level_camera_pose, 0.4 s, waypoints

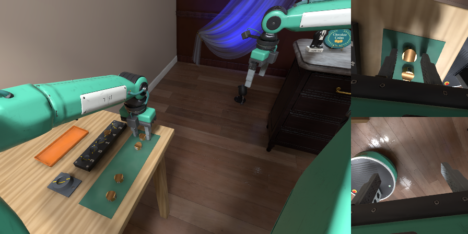R 315 356 627, 0 100 0, 70 0 71, 110. L -130 478 440, 0 100 0, 95 0 -33, 43. Camera 502, -1 67 75, 100 1 0
R579589407500600500570500571110 L467619360500600500595500467043

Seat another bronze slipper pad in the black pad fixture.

L467620360500600500595500467003
